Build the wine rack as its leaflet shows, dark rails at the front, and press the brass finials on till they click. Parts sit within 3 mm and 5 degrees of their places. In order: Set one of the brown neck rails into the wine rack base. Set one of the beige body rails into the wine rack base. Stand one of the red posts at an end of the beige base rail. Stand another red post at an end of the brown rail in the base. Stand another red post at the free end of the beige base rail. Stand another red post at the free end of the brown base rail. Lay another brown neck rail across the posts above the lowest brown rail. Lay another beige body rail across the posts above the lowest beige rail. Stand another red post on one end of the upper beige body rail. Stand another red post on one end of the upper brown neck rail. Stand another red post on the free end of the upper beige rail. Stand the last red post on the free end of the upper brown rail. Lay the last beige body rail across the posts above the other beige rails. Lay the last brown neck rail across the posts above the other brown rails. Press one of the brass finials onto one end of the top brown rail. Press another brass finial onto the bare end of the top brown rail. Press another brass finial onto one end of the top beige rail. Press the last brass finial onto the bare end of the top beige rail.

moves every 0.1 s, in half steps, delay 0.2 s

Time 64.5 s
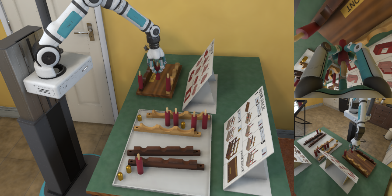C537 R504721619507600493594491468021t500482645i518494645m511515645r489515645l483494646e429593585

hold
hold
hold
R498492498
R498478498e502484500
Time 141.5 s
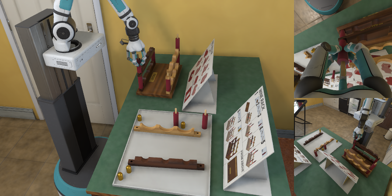C537 R476704613508600496600492503021t500482645i517494646m511515645r489515646l482494646e416557606

hold
hold
hold
Rt500515491i478508485m487482487r513480486l522506486
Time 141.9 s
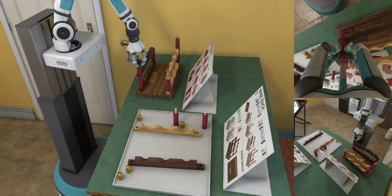C537 R476705613508600496600492503021t500481645i518494646m511515645r489515646l482494646e417557607

Rt500499500i499500500m500499500r500499500l501500500
Ri501500500m500501500r499500500l499500500
hold
Rt500500499m500500499r500500499l500500499
Ri500500499m500500499r500500499
Rt500495499i504498499m502503499r498504499l496498499
Rt500490501i510496500m506508500r494509500l491497500
Rt500490501i511496500m506509501l490497501
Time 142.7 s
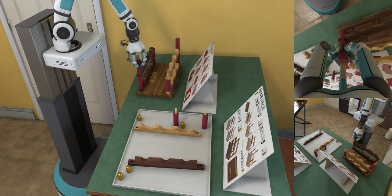C537 R476705613508600496600492503026t500479646i520494646m512517646r487517647l480493646e417557607

Rt500495501i507498501m504506501r496505500l494498501
Ri502499501m502502501
hold
R498488500
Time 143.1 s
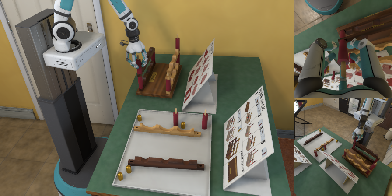C537 R476705613508600496600492503045t500469646i529490646m518525646r482525646l471490646e417557607

R498470500
R498444498r500500501
R498418498
R507406489
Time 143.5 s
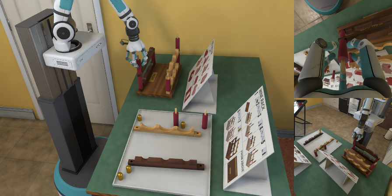C537 R477703613508600496600492503046t500469646i529490647m518525647r482525646l471490646e414556606

R521406474498500498500
R542432452498502498500
R560474434498504498500
R571512424498504500500
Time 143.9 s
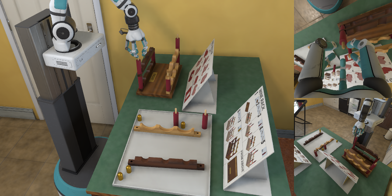C537 R479684611509599496600491503046t500469646i529490647m518525647r482525647l471490646e399552603

R575530422496504498500
R573536422496506496500
R569536421497506494500
R567536423497506494500
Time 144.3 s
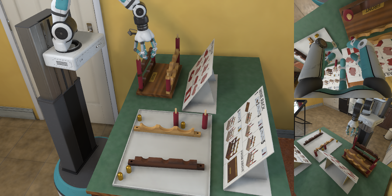C537 R493683596510599494599490501046t500469646i529490647m518525647r482525647l471490646e410554601

R567536423497508494500
R569536423497508494500
R571536424495508493500
R569538423494506495500
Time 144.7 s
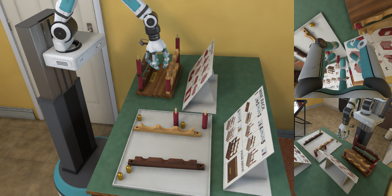C537 R509691579513599492599487496046t500469646i529490647m518525647r482525647l471490646e425561595

R569538425497506494500
R569536425497508494500
R569536423497508494500
R569536423497506494500
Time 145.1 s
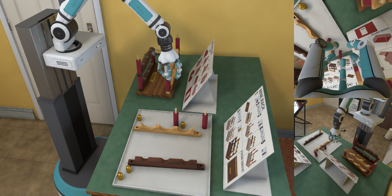C537 R524699563516598489598483491046t500469646i529490647m518525647r482525647l471490646e439572588

R569536423497506494500
R571536426497506494500
R571536426497506494500
R569534425
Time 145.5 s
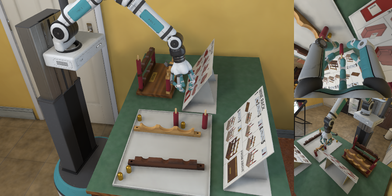C537 R540707546518597486597480486046t500469646i529490647m518525647r482525647l471490646e450585580

R565532429496504496500
R555528440
R539520456498502496500
R523510474
